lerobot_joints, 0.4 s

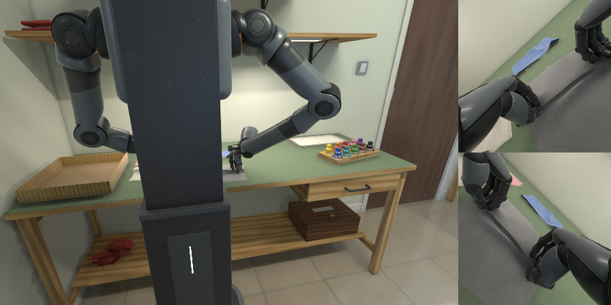R joints -15 53 -47 106 -15 -31 64, 365 -235 16, 0 0 -100, 98 19 0, 15, tips 16 25 122, 25 65 123, 6 48 123, -13 55 121. L joints 17 19 -81 88 -19 -66 88, 378 -58 16, -1 -1 -100, -99 11 1, 0, tips 17 -44 121, 25 -60 124, 6 -55 124, -13 -53 121. Torso joints 810. Base. Camera -621 -20 489, 92 -17 -36, -19 -98 -2
{"right_j1.pos": -15.3, "right_j2.pos": 52.7, "right_j3.pos": -46.6, "right_j4.pos": 106.2, "right_j5.pos": -15.4, "right_j6.pos": -31.2, "right_j7.pos": 64.2, "right_grip.pos": 16, "right_thumb_x.pos": 16.5, "right_thumb_y.pos": 24.8, "right_thumb_z.pos": 122.5, "right_index_x.pos": 25.2, "right_index_y.pos": 65.1, "right_index_z.pos": 123.2, "right_middle_x.pos": 5.6, "right_middle_y.pos": 47.7, "right_middle_z.pos": 122.6, "right_ring_x.pos": -13.3, "right_ring_y.pos": 54.7, "right_ring_z.pos": 120.8, "left_j1.pos": 16.7, "left_j2.pos": 18.8, "left_j3.pos": -80.9, "left_j4.pos": 88.2, "left_j5.pos": -18.8, "left_j6.pos": -65.7, "left_j7.pos": 88.2, "left_grip.pos": 0, "left_thumb_x.pos": 16.8, "left_thumb_y.pos": -44.3, "left_thumb_z.pos": 121.5, "left_index_x.pos": 24.7, "left_index_y.pos": -59.8, "left_index_z.pos": 123.6, "left_middle_x.pos": 5.6, "left_middle_y.pos": -54.8, "left_middle_z.pos": 124.3, "left_ring_x.pos": -13.1, "left_ring_y.pos": -52.6, "left_ring_z.pos": 121.2, "t1.pos": 810.2, "forward.pos": 0.0, "left.pos": 0.0, "turn_left.pos": 0.0}

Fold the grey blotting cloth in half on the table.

{"right_j1.pos": -15.3, "right_j2.pos": 52.0, "right_j3.pos": -46.4, "right_j4.pos": 105.2, "right_j5.pos": -15.9, "right_j6.pos": -30.5, "right_j7.pos": 64.4, "right_grip.pos": 0, "right_thumb_x.pos": 20.1, "right_thumb_y.pos": 54.9, "right_thumb_z.pos": 113.0, "right_index_x.pos": 23.7, "right_index_y.pos": 48.9, "right_index_z.pos": 118.5, "right_middle_x.pos": 5.6, "right_middle_y.pos": 38.7, "right_middle_z.pos": 119.6, "right_ring_x.pos": -13.3, "right_ring_y.pos": 50.4, "right_ring_z.pos": 120.9, "left_j1.pos": 16.8, "left_j2.pos": 18.7, "left_j3.pos": -80.9, "left_j4.pos": 87.9, "left_j5.pos": -18.6, "left_j6.pos": -65.5, "left_j7.pos": 88.2, "left_grip.pos": 0, "left_thumb_x.pos": 20.9, "left_thumb_y.pos": -68.5, "left_thumb_z.pos": 109.3, "left_index_x.pos": 23.7, "left_index_y.pos": -45.3, "left_index_z.pos": 117.7, "left_middle_x.pos": 5.6, "left_middle_y.pos": -45.0, "left_middle_z.pos": 119.9, "left_ring_x.pos": -13.2, "left_ring_y.pos": -52.5, "left_ring_z.pos": 121.2, "t1.pos": 809.9, "forward.pos": 0.0, "left.pos": 0.0, "turn_left.pos": 0.0}
